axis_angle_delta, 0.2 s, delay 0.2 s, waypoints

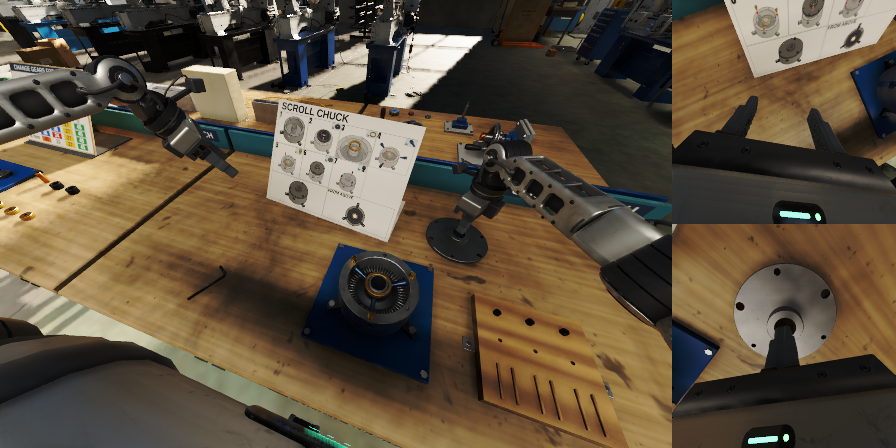R 598 -164 53, 0 0 -100, 82 -57 0, 0. L 468 415 208, 40 -30 -86, -61 -80 0, 70. Base. Head 19 47. Camera 115 26 493, 65 22 -73, 32 -95 0

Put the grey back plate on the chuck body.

right position: 0.1 -0.2 -1.0
left position: -0.1 0.0 0.0; rotation: -0.19 0.49 -0.85 0.5
base: 0.0 0.0 0.0
head: 0.0 -0.1
